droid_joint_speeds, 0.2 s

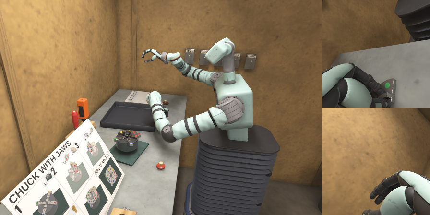R joints 80 65 -31 123 46 -99 106, 607 -196 385, 83 6 -56, 56 -20 80, 20, tips 13 23 104, 18 56 105, 3 56 105. L joints 70 19 -44 88 118 -105 -18, 439 -69 22, 0 0 -100, 52 85 0, 3, tips 12 -30 105, 18 -45 106, 3 -46 105. Torso joints 158. Base. Camera 304 1173 678, 12 -90 -41, -99 -15 6

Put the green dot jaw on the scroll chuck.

[0.00, 0.00, 0.00, 0.01, 0.00, 0.00, 0.00, 0.74, 0.000, 0.000, 0.000, 0.000, 0.000, 0.000, 0.000, 0.000, 0.000, 0.04, 0.01, 0.00, 0.02, 0.04, -0.01, 0.04, 1.00, 0.003, -0.006, -0.003, 0.000, 0.000, 0.000, 0.000, 0.006, -0.002, 0.000, 0.000, 0.000, 0.00]
